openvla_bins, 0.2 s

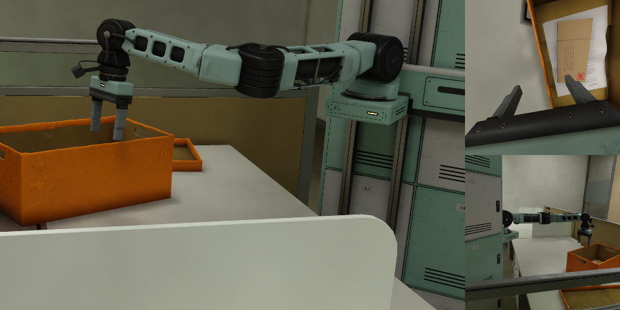R -297 -58 1693, -14 97 18, -68 -23 70, 86. Camera 596, 7 -97 -25

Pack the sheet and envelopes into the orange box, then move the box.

125 149 133 128 128 128 200
